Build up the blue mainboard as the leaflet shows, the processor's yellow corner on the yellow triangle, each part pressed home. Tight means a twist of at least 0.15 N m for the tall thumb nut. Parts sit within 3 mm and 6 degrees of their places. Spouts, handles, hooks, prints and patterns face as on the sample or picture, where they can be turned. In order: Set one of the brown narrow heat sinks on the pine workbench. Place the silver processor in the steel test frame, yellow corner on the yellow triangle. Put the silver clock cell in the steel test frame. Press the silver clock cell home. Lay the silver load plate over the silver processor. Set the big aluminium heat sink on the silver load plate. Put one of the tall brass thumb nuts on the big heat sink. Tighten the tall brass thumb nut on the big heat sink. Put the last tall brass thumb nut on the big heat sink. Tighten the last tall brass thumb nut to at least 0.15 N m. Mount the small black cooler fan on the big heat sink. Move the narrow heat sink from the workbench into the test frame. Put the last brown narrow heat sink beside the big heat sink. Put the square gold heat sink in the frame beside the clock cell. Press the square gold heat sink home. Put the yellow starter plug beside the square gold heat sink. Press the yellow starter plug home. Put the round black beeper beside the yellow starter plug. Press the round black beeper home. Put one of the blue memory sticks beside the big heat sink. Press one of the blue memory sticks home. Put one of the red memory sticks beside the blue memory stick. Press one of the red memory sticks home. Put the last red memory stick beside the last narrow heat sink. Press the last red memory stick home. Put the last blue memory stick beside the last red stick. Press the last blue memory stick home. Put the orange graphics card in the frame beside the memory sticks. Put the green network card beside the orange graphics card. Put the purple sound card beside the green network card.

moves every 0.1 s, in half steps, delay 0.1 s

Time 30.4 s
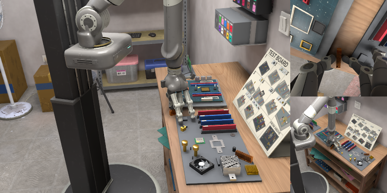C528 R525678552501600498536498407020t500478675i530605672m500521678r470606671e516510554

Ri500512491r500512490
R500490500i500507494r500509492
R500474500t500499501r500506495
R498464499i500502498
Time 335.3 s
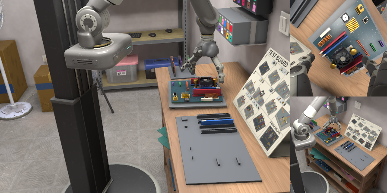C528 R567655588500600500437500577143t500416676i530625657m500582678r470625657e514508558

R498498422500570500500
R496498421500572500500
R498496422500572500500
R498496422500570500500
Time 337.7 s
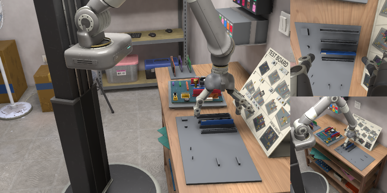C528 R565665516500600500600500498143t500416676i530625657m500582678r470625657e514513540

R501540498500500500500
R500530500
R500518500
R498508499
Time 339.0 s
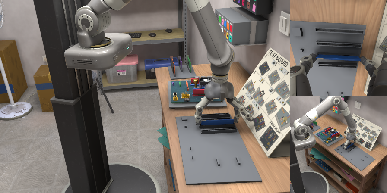C528 R564673516500600500600500498131t500422676i530625657m500576678r470625657e518519537

Rt500525504i500492507m500456500r500493506
Ri500492506m500459499r500492506
R497492501t500529502i500492506m500458498r500492506
R497474501i500492506r500492506
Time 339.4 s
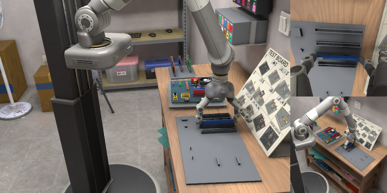C528 R565673516500600500600500498127t500421677i530616664m500571679r470616664e518519537

R490462513500488500500i500492505r500492505
R477464535500468500500t500528502i500492505m500457498r500492505
R463472555500450500500i500493504r500492505
R453478567500438500500i500492504r500492505
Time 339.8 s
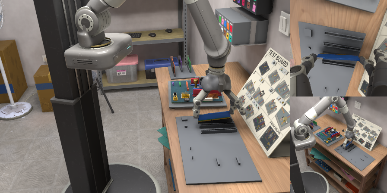C528 R561665522500600500599500515126t500422676i530607671m500572678r470607670e514513539

R447482573500432500500i500493504r500492505
R446484575500428500500i500494503r500494503
R448484576499428502500i500495502
R451484578501430503500
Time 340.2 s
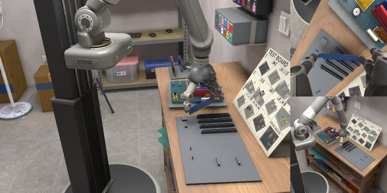C528 R549661538501600500577500564126t500423676i530599675m500572678r470598675e507504543

R458484578502430501500i500497501r500498500
R466486575500430500500
R476486574499430502500
R487486576501428503500e492488528
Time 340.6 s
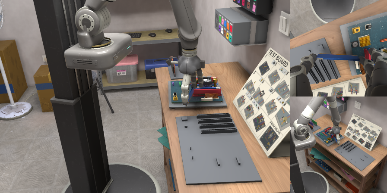C528 R540658555500600499531500595126t500422676i530595676m500572678r470595676e502498550

R499486576502428501500
R509484575502430501500
R521484573500430500500
R531486572500430500500
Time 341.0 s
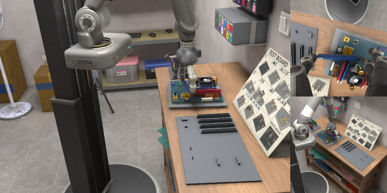C528 R541654572500600500476500597126t500422676i530595676m500572678r470595676e501496556

R542486574502430501500
R551486575502430501500
R556486573500430500500
R559486573500428500500
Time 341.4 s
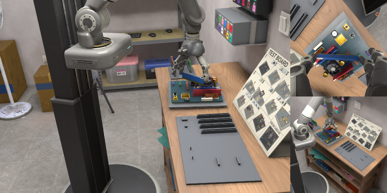C528 R551651589500600499428500569126t500422676i530595676m500572678r470595676e505499557

R559494573503430499500
R557508572503432499500
R548530559501442498500
R534556541501458498500
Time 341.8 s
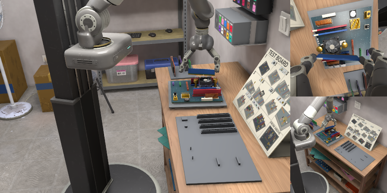C528 R565653606500600500402500518126t500422676i530595676m500572678r470595676e517511559

R518564525501476498500
R507552509
R500532500
R499512497500500500500
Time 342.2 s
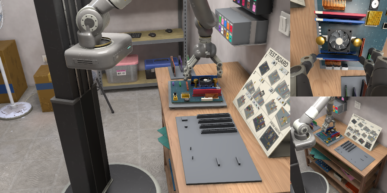C528 R568664610500600500400500507126t500422676i530595676m500572678r470595676e524519562

hold
hold
hold
R498506499499500497500
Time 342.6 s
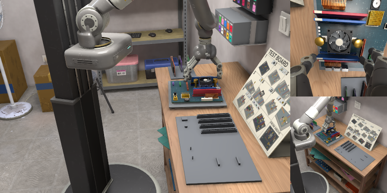C528 R568665609499600500400499507126t500422676i530595676m500572678r470595676e524520562

R497512498
R497512498501502498500
R498510499
R500506500500500500500
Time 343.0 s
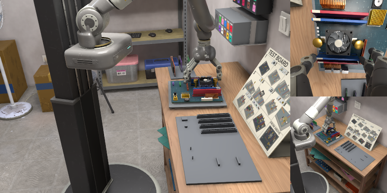C528 R567667609501600500400501508126t500422676i530595676m500572678r470595676e525521563

hold
hold
hold
Rt500514502m500478501
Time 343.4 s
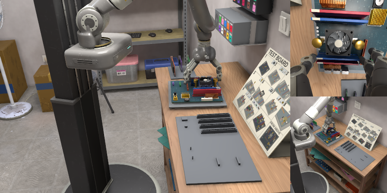C528 R567667609501600500400501507126t500422676i530595676m500572678r470595676e525521563

Rt500501500m500500501
Rt500498500m500501500
Rt500497500m500502500
R498500499t500497500m500502500
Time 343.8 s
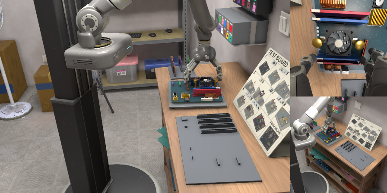C528 R567667609501600500400501507131t500420676i530595676m500574678r470595676e525521563

Rt500495500i500508496m500507500r500508496
Ri500516491r500516492
Rt500498500i500517490r500517491
R500498500t500501500i500516490r500519487
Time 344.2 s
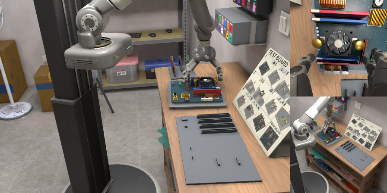C528 R567667609501600500400501507143t500415676i530605671m500581678r470606670e525521563

R500492500i500512491r500514489
R500484500i500510492r500510492
R500476500501500503500i500508494r500506495
R500480500
